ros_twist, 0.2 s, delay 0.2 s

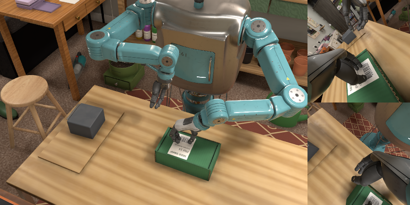R 429 -65 865, 66 -12 -74, -75 -7 -66, 18, tips 15 30 125, 21 63 125, 4 63 125. L 501 98 802, 0 0 -100, -11 99 0, 28, tips 15 -25 125, 21 -68 125, 4 -69 125. Base. Camera 1248 335 1728, -66 -32 -68, -42 91 -2

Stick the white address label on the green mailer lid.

right_twist: {linear: {x: 0.000, y: 0.000, z: 0.000}, angular: {x: 0.00, y: 0.00, z: 0.00}}
right_gripper: {position: 0.018}
right_thumb: {thumb_x: 0.000, thumb_y: 0.000, thumb_z: 0.000}
right_index: {index_x: 0.000, index_y: 0.000, index_z: 0.000}
right_middle: {middle_x: 0.000, middle_y: 0.000, middle_z: 0.000}
left_twist: {linear: {x: -0.008, y: -0.001, z: -0.034}, angular: {x: 0.00, y: 0.00, z: 0.00}}
left_gripper: {position: 0.028}
left_thumb: {thumb_x: 0.000, thumb_y: 0.000, thumb_z: 0.000}
left_index: {index_x: 0.000, index_y: 0.000, index_z: 0.000}
left_middle: {middle_x: 0.000, middle_y: 0.000, middle_z: 0.000}
cmd_vel: {linear: {x: 0.000, y: 0.000}, angular: {z: 0.00}}
